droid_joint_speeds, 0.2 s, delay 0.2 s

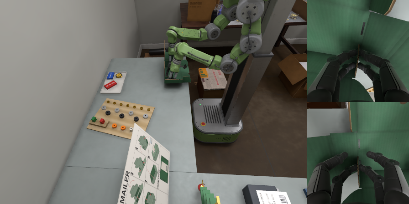R joints -15 -18 49 73 133 130 56, 441 -105 48, 1 0 -100, -1 100 0, 45, tips 18 -32 147, 18 29 147, -18 7 145, -18 -6 145. L joints -19 -18 30 95 136 110 83, 463 107 45, 32 5 -95, -19 98 -2, 2, tips 19 9 146, 18 -8 146, -18 -12 146, -18 5 145. Torso joints 718. Base. Camera 450 1085 852, 11 -67 -73, -99 -7 -8

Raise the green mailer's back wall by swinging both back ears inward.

[0.00, 0.00, 0.00, 0.00, 0.00, 0.00, 0.00, 0.65, 0.000, 0.000, 0.000, 0.000, 0.000, 0.000, 0.000, 0.000, 0.000, 0.000, 0.000, 0.000, -0.33, -0.80, -0.04, 0.97, -0.08, -0.37, 0.25, 0.79, 0.000, 0.016, 0.003, 0.000, -0.018, 0.001, 0.000, -0.007, 0.002, 0.000, 0.020, 0.004, 0.000, 0.000, 0.000, 0.00]
